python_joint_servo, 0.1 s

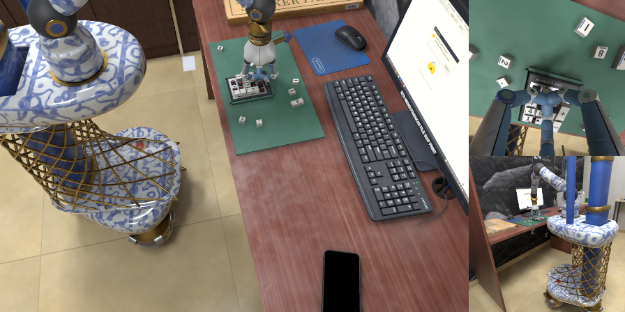R joints -20 49 -30 94 32 46 70, 563 -13 785, 0 0 -100, -8 -100 0, 0, tips 0 -5 131, 6 3 132, -5 4 131. Torso joints 484. Base. Camera 484 -822 1672, -1 52 -85, 100 -5 -4
arm.servo_j([-0.347, 0.857, -0.529, 1.642, 0.556, 0.800, 1.227])
arm.gripper.move(0.000)
arm.move_thumb(0.000, -0.005, 0.131)
arm.move_index(0.006, 0.003, 0.132)
arm.move_middle(-0.005, 0.004, 0.131)
torso.move(0.484)
base.move(0.000, 0.000, 0.000)

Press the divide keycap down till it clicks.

arm.servo_j([-0.398, 0.842, -0.552, 1.638, 0.556, 0.828, 1.315])
arm.gripper.move(0.015)
arm.move_thumb(0.000, -0.019, 0.132)
arm.move_index(0.017, 0.009, 0.133)
arm.move_middle(-0.016, 0.010, 0.132)
